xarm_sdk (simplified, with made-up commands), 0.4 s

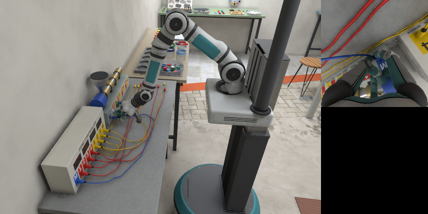R 661 12 45, 71 -1 -71, 71 -1 71, 38, tips 0 28 100, 11 -4 147, 16 22 107, -17 21 107, -11 -4 147. Base. Camera 290 1096 872, 9 -82 -56, -99 -11 0
arm.set_servo_cartesian([661.0, 12.0, 44.9, 135.0, 0.2, 89.2])
arm.set_gripper_position(206)
arm.move_thumb(0.0, 28.0, 99.5)
arm.move_index(11.3, -4.0, 146.8)
arm.move_middle(15.7, 21.6, 107.3)
arm.move_ring(-16.7, 20.8, 107.4)
arm.move_little(-11.2, -3.7, 147.1)
base.move(0.0, 0.0, 0.0)

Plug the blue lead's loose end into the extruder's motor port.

arm.set_servo_cartesian([661.2, 12.0, 45.0, 135.0, 0.2, 89.2])
arm.set_gripper_position(207)
arm.move_thumb(0.0, 27.8, 100.2)
arm.move_index(-7.0, 1.9, 138.0)
arm.move_middle(16.0, 21.4, 107.8)
arm.move_ring(-16.3, 21.5, 107.9)
arm.move_little(8.2, 2.1, 136.2)
base.move(0.1, 0.1, 0.0)
